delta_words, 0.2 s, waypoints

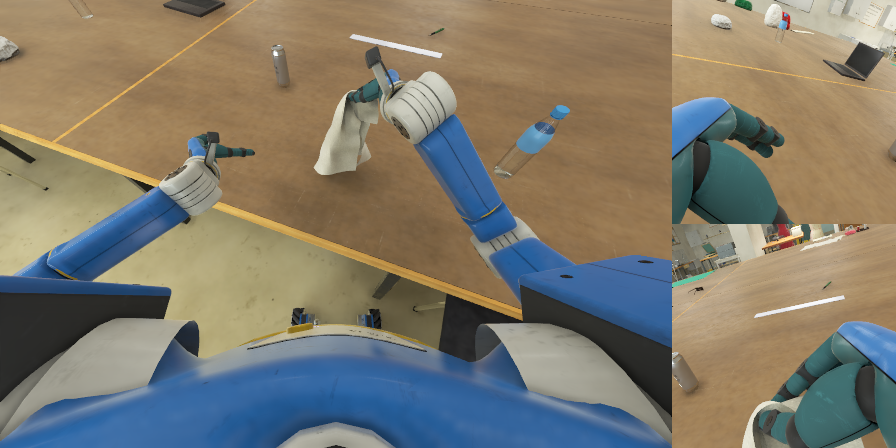R 44 297 485, -68 54 49, 59 1 81, 0, tips 17 40 123, 16 55 125, 6 45 63. L -266 400 447, 39 50 77, 90 0 -45, 96, tips 15 12 123, 21 -106 124, 4 -106 125. Base. Head 1 61. Camera 1369, 0 88 48, 100 0 0

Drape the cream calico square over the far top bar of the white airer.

R right 63 up 77 away 19 tipaway 1 cw 5 tipleft 1t499511496i502488495m500500499 L right 0 tipaway 0 B500500500
